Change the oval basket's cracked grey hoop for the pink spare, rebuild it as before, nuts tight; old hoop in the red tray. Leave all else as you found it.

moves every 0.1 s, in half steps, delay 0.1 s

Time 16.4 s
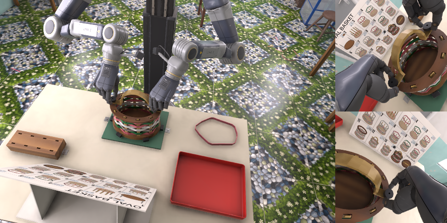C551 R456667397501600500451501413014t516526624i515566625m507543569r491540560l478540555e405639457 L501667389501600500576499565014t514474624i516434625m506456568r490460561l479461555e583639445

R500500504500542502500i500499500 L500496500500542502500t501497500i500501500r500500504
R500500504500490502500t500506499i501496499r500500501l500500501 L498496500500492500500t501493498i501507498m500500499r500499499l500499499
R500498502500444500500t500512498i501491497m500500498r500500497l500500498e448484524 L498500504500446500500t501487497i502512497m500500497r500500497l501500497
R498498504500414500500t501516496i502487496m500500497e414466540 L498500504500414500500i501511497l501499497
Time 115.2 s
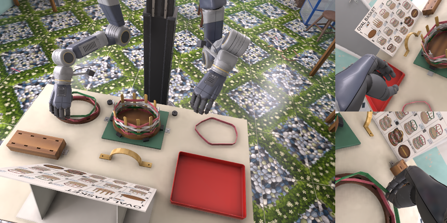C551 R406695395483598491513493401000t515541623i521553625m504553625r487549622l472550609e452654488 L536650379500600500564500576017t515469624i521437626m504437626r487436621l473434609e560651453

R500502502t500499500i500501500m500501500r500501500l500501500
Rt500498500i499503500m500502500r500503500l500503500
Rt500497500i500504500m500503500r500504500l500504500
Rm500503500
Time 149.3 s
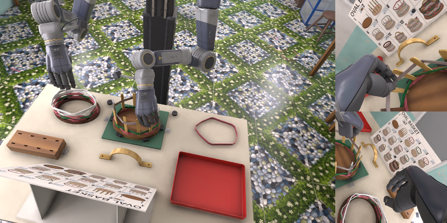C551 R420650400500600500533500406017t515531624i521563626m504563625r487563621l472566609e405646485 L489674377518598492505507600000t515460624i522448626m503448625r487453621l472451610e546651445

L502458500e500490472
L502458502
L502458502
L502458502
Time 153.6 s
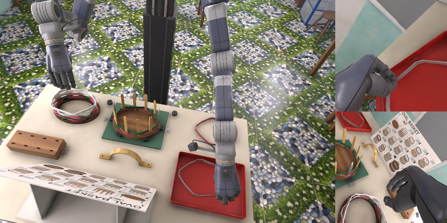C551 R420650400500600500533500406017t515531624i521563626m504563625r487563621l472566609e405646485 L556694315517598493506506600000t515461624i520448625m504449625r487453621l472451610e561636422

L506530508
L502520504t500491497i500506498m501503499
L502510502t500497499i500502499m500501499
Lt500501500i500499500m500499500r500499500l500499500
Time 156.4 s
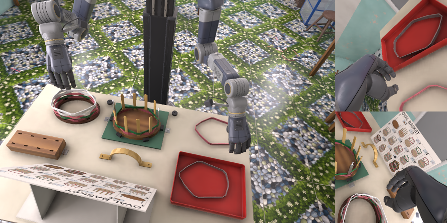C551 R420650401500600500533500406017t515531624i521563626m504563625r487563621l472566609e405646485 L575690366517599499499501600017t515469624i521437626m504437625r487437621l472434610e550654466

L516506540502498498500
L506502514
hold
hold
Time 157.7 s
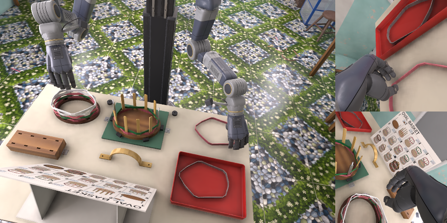C551 R420650400500600500533500406017t515531624i521563626m504563625r487563621l472566609e405646485 L577699372517599500499500600017t515469624i521437626m504437625r487437621l472434610e545655470

hold
hold
Lt500497500i500505500m500504500r500503500l500505500
Lt500496500m500505500r500504500l500506500
Li500506499m500505500l501506500
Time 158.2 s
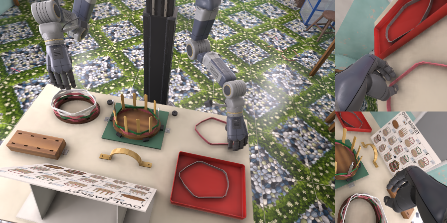C551 R420650400500600500533500406017t515531624i521563626m504563625r487563621l472566609e405646485 L577700372517599500499500600016t515468624i521437626m504438625r487437621l472435610e545655470

Lt500497500i500506499m500505500r500504500l501506500
Lt500497500i500505500m500505500r500504500l500506500
Lt500497500i500504500m500505500r500504500l500506500
Lt500497500i500505500m500505500r500504500
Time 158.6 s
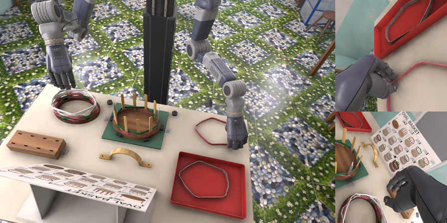C551 R420650400500600500533500406017t515531624i521563626m504563625r487563621l472566609e405646485 L577700372517599500499500600005t515464624i521445625m504444625r487442621l472444610e545655470

Lt500497500m500504500r500504500
L502496500t500499500i500502500m500501500r500505500
L502476500t501494498i499502499m500501499r500507500l500503500
L500448500t501487495i499505497m501502498
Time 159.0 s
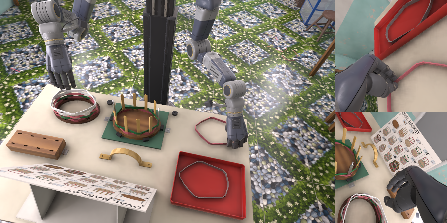C551 R420650400500600500533500406017t515531624i521563626m504563625r487563621l472566609e405646485 L577700372517599501499500600000t515463625i522448626m504448626r487448621l472447610e545655470

L500420502t502483493i499508496m501504497
L500402502t501485494
L498396502t501486495i499510497m500506498l500501500
L492400502t501487495i499510496e540496474
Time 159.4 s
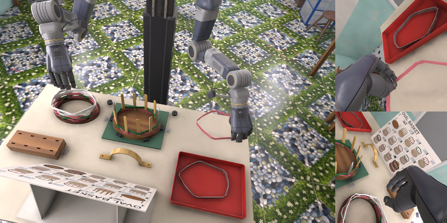C551 R420650400500600500533500406017t515531624i521563626m504563625r487563621l472566609e405646485 L577685371517599500499500600000t515460623i521447625m504448625r487453621l472450610e547655468

L474404502
L452412506
L420436508500502500500
L402464508498504500500
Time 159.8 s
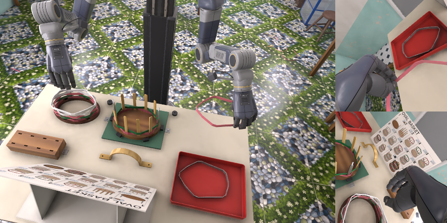C551 R420650400500600500533500406017t515531624i521563626m504563625r487563621l472566609e405646485 L569662372517598500499500600000t515460623i521448625m504448625r487453621l472451610e554654462

L392486510
L390496510496502500500
L390502510
L390502510498502500500
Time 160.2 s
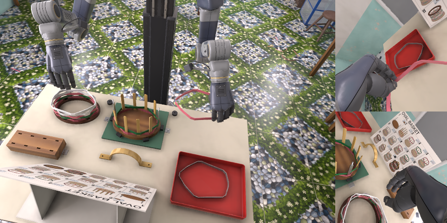C551 R420650400500600500533500406017t515531624i521563626m504563625r487563621l472566609e405646485 L546659374518598497501503600000t515460623i521448625m504448625r487453621l472451610e551654462

L390502510498504500500
L390502510e512494460
L390502510498502502500e512490444
L392500510496502502500
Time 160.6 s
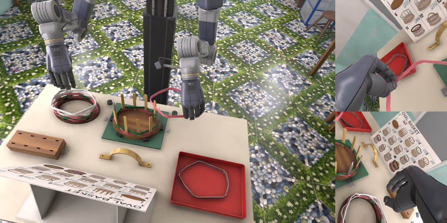C551 R420650400500600500533500406017t515531624i521563626m504563625r487563621l472566609e405646485 L521660376518598496503504600000t515460623i521448625m504448625r487453621l472451610e553653454

L390500510
L392500510498502500500
L404502508498502500500
L422500508
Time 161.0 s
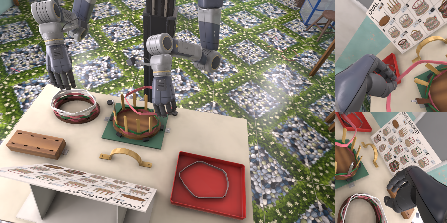C551 R420650400500600500533500406017t515531624i521563626m504563625r487563621l472566609e405646485 L500660377518598494504506600000t515460623i521448625m504448625r487453621l472451610e550650442

L456498506
L486498502
L502500502
R504498502
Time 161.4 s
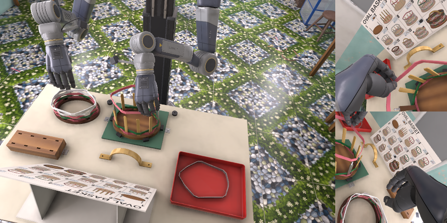C551 R419650400500600500533500406017t515531624i521563626m504563625r487563621l472566609e405646485 L489660378518598493504506600000t515460623i521448625m504448625r487453621l472451610e546647435

hold
hold
L502500502
L504500502
hold
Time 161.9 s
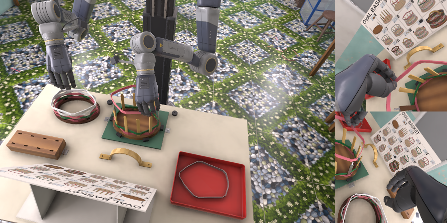C551 R420650400500600500533500406017t515531624i521563626m504563625r487563621l472566609e405646485 L489660378518598493504506600000t515460623i521448625m504448625r487453621l472451610e546647436

hold
hold
L500506500500500502500
L500510500498498504500
L502510502
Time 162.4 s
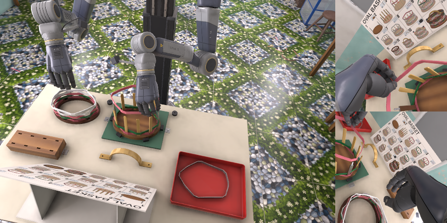C551 R420650400500600500533500406017t515531624i521563626m504563625r487563621l472566609e405646485 L489661378517598493504506600000t515460623i521448625m504448625r487453621l472451610e546648436

L502508502
hold
L502502502
hold
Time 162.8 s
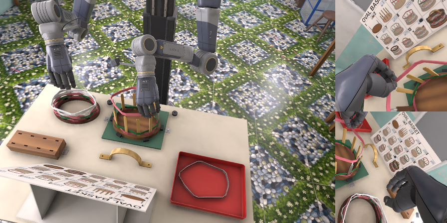C551 R420650401500600500533500406017t515531624i521563626m504563625r487563621l472566609e405646485 L489663378516598492503507600000t515460623i521448625m504448625r487453621l472451610e546648438

hold
L500498502
L498500500
L500506500t500487496i499508497m501506497
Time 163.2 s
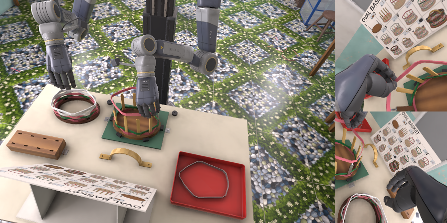C551 R420650400500600500533500406017t515531624i521563626m504563625r487563621l472566609e405646485 L489663378516598492503507600000t515460623i521448625m504448625r487453621l472451610e546648438

L500512502
L502516502
L502516502
L502514502
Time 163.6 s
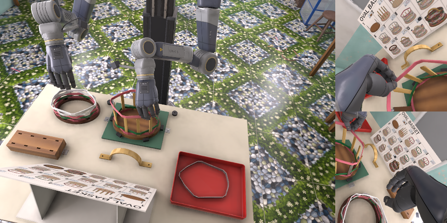C551 R420650400500600500533500406017t515531624i521563626m504563625r487563621l472566609e405646485 L489666378516598493503507600000t515460624i521447625m505449625r487453621l472451610e547649440

L502512502
L502508502
hold
hold
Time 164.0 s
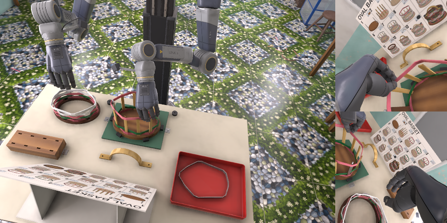C551 R420650400500600500533500406017t515531624i521563626m504563625r487563621l472566609e405646485 L489668378516598492503507600000t515460624i521447625m505449625r487453621l472451610e547650441

hold
L502512500504504504500
L502524500506506506500
L504534500502504504500e510504516
L502538502
